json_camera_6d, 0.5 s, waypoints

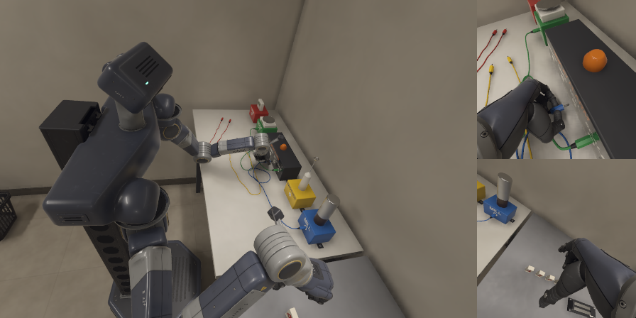R 148 300 553, -14 73 67, 98 3 17, 72, tips 15 -12 123, 16 105 124, 6 44 74, -10 40 66, -21 39 60. L 159 23 1274, 32 78 53, 24 48 -84, 2, tips 19 -34 106, 19 -57 108, 7 -46 62, -10 -43 56, -22 -42 51. Base. Camera 872, 14 -73 -66
{"right": {"position": [0.148, 0.300, 0.553], "rotation": [-0.108, -0.680, 0.726, 0.984, 0.029, 0.174], "gripper": 0.072, "thumb": [0.015, -0.012, 0.123], "index": [0.016, 0.105, 0.124], "middle": [0.006, 0.044, 0.074], "ring": [-0.010, 0.040, 0.066], "little": [-0.021, 0.039, 0.060]}, "left": {"position": [0.159, 0.023, 1.274], "rotation": [0.917, -0.397, 0.030, 0.236, 0.481, -0.845], "gripper": 0.002, "thumb": [0.019, -0.034, 0.106], "index": [0.019, -0.057, 0.108], "middle": [0.007, -0.046, 0.062], "ring": [-0.010, -0.043, 0.056], "little": [-0.022, -0.042, 0.051]}, "base": [0.000, 0.000, 0.000]}

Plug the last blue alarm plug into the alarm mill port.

{"right": {"position": [0.149, 0.300, 0.553], "rotation": [-0.108, -0.680, 0.725, 0.984, 0.029, 0.174], "gripper": 0.072, "thumb": [0.015, -0.012, 0.123], "index": [0.016, 0.106, 0.124], "middle": [0.006, 0.044, 0.074], "ring": [-0.010, 0.040, 0.066], "little": [-0.021, 0.039, 0.060]}, "left": {"position": [0.172, 0.022, 1.276], "rotation": [0.918, -0.396, 0.028, 0.233, 0.482, -0.845], "gripper": 0.000, "thumb": [0.019, -0.039, 0.103], "index": [0.020, -0.051, 0.105], "middle": [0.007, -0.045, 0.062], "ring": [-0.010, -0.042, 0.056], "little": [-0.021, -0.041, 0.051]}, "base": [0.000, 0.000, 0.000]}
